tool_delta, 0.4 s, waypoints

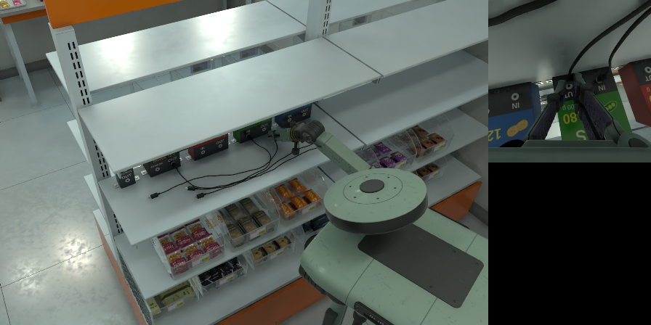R 139 1201 1499, -52 58 63, -84 -20 -51, 12. Base. Camera 1251, 1 67 74, 100 -1 0

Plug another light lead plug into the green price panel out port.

R490499512500500500488
